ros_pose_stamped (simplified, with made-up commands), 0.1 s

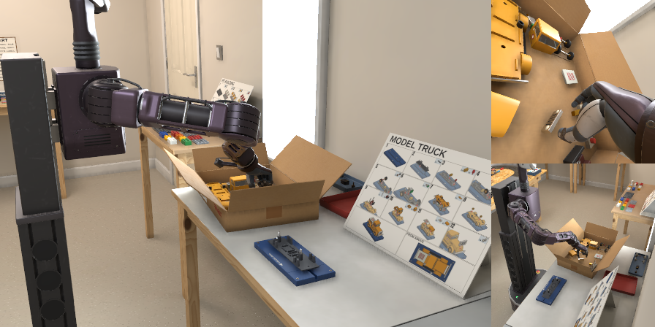R 519 -49 54, 12 -17 -98, 82 57 0, 28, tips 12 11 105, 12 67 105, 5 36 62, -8 34 55, -18 33 50. Base. Camera -109 -1347 575, 39 88 -28, 91 -41 -1
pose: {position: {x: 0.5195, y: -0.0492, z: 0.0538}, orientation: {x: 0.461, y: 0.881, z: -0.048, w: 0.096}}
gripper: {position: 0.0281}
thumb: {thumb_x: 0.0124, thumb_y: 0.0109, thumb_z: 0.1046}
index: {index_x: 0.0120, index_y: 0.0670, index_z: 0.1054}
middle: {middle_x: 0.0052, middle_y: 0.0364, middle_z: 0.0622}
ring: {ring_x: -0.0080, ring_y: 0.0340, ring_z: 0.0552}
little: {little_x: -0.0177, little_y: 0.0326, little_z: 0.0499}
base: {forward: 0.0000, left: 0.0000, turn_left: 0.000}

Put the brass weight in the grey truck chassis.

pose: {position: {x: 0.5594, y: -0.0508, z: 0.0663}, orientation: {x: 0.399, y: 0.909, z: -0.047, w: 0.113}}
gripper: {position: 0.0164}
thumb: {thumb_x: 0.0124, thumb_y: 0.0183, thumb_z: 0.1044}
index: {index_x: 0.0121, index_y: 0.0584, index_z: 0.1053}
ring: {ring_x: -0.0080, ring_y: 0.0341, ring_z: 0.0553}
little: {little_x: -0.0176, little_y: 0.0326, little_z: 0.0497}
